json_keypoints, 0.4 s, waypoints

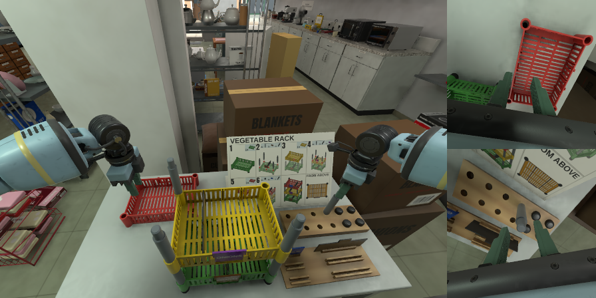R 473 -450 169, 0 0 -100, 68 -73 0, 40. L 544 217 204, 0 1 -100, 100 -4 0, 32. Base. Head -7 40. Camera 157 -11 657, 76 -10 -64, -13 -99 0
{"right": {"points": [472.7, -450.1, 288.7, 452.9, -428.2, 168.6, 493.7, -471.9, 168.8]}, "left": {"points": [544.7, 216.5, 323.8, 570.1, 216.4, 203.7, 518.4, 218.4, 203.9]}, "base": [0.0, 0.0, 0.000], "head": [-0.127, 0.697]}

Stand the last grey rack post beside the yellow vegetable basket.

{"right": {"points": [473.6, -450.6, 229.5, 453.8, -429.1, 109.4, 494.5, -472.9, 109.7]}, "left": {"points": [544.8, 216.5, 323.8, 570.3, 216.4, 203.7, 518.6, 218.4, 203.9]}}
